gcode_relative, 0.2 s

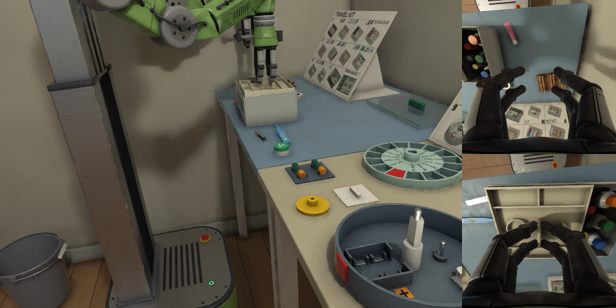R 410 -22 923, -5 0 -100, 7 100 -1, 0, tips 18 -8 146, 18 9 146, -18 8 146, -18 -8 146. L 440 291 995, 0 -1 -100, 8 100 -1, 45, tips 19 30 147, 18 -30 146, -18 -31 146, -18 31 147. Base. Camera 167 -1030 1147, 10 91 -41, 98 -16 -11

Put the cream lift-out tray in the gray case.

T1 G91 G1 X-1.5 Y0.4 Z-9.5 A0.1 B-2.0 C0.0 S0.0
T2 G91 G1 X0.0 Y0.0 Z0.0 A0.0 B0.0 C0.0 S44.6
